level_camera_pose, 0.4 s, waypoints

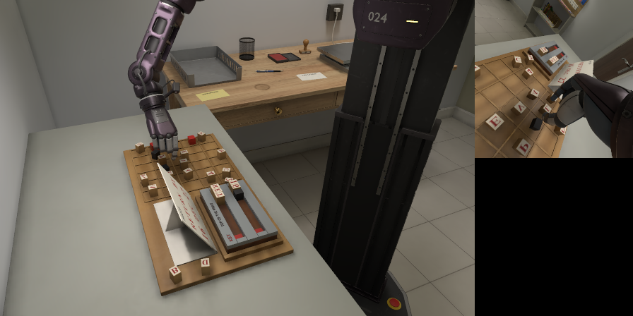R -169 504 772, 0 100 0, 49 0 -87, 16, tips 12 19 104, 13 59 106, 5 37 62, -8 34 55, -18 32 50. Base. Camera 591, 0 56 83, 100 0 0
R458626443500600500549500413016t500500500i500500500m500500500r500500500l500500500 B500500500

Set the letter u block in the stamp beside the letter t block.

R441626461500600500479500402016i500501500m500500499r500500499
